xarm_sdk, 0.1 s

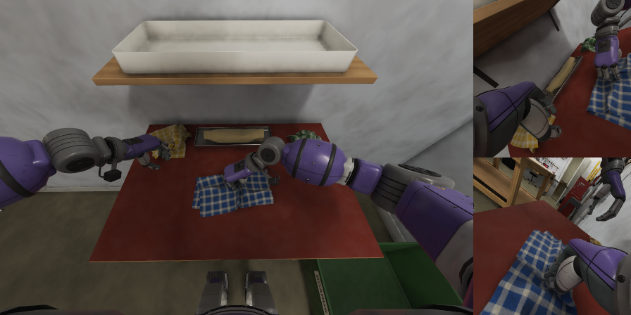R 355 6 19, 0 2 -100, -6 100 2, 0, tips 13 37 124, 22 47 124, 4 48 124, -13 47 122. L 390 248 138, 9 -5 -99, -85 52 -10, 25, tips 15 -27 124, 21 -66 125, 4 -67 125, -13 -67 122. Base. Head 0 54. Camera 97 0 568, 58 0 -81, 0 -100 0
right.set_servo_cartesian([354.9, 5.8, 18.9, 178.9, -0.1, -176.4])
right.set_gripper_position(0)
right.move_thumb(13.2, 36.9, 124.4)
right.move_index(22.4, 46.7, 124.5)
right.move_middle(3.9, 48.1, 124.3)
right.move_ring(-12.9, 47.1, 121.9)
left.set_servo_cartesian([389.7, 247.7, 137.8, -174.1, 0.1, -121.3])
left.set_gripper_position(218)
left.move_thumb(15.4, -26.9, 124.3)
left.move_index(21.2, -66.4, 125.4)
left.move_middle(4.0, -66.5, 125.0)
left.move_ring(-12.6, -66.6, 121.7)
base.move(0.0, 0.0, 0.0)
head.move(-0.1, 54.3)

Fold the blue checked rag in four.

right.set_servo_cartesian([354.9, 5.8, 31.9, 178.9, -0.1, -176.4])
right.move_thumb(17.3, 60.1, 115.0)
right.move_index(19.6, 35.8, 119.5)
right.move_middle(4.2, 43.0, 121.5)
right.move_ring(-12.9, 47.6, 121.6)
left.set_servo_cartesian([389.8, 247.6, 137.9, -174.0, 0.1, -121.3])
left.set_gripper_position(216)
left.move_thumb(15.3, -26.9, 124.2)
left.move_index(21.2, -66.3, 125.4)
left.move_middle(3.9, -67.1, 125.2)
left.move_ring(-12.3, -66.9, 121.7)
base.move(-0.3, 0.0, 0.0)
